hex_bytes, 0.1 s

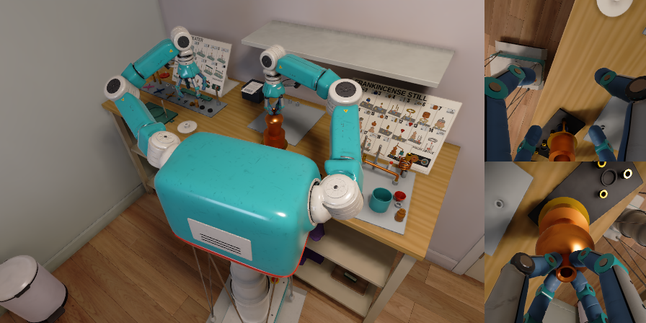R 73 676 969, 1 100 -3, -73 -1 -68, 15, tips 0 -14 123, 15 0 124, 0 15 124, -14 0 123. L -250 621 1063, 0 100 0, -51 0 86, 80, tips 0 47 123, 47 0 123, 0 -46 123, -47 0 123. Base. Camera 1798, -5 70 71, 100 8 0

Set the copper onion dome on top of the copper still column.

800800800800800800FEE7F37B382587F7F38407F38808407A67F38338008008008008008005DA800800800800800800800800800800800800800800800
